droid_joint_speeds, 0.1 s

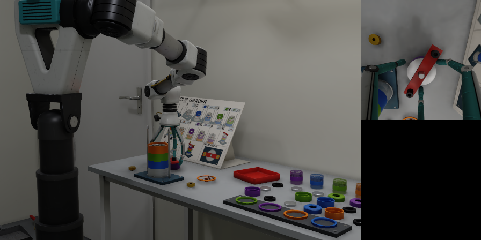R joints 69 13 -96 66 75 -72 105, 644 -32 835, 0 0 -100, 67 -74 0, 97, tips 0 -55 200, 47 27 200, -48 28 200. Torso joints 496. Base. Camera -1041 -951 1283, 88 45 -14, 46 -89 -1

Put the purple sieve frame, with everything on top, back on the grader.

[-0.03, -0.02, 0.00, -0.06, -0.01, 0.02, -0.03, 0.44, 0.000, 0.000, 0.000, 0.000, 0.000, 0.000, 0.000, 0.000, 0.000, 0.000, 0.000, 0.000, 0.00]
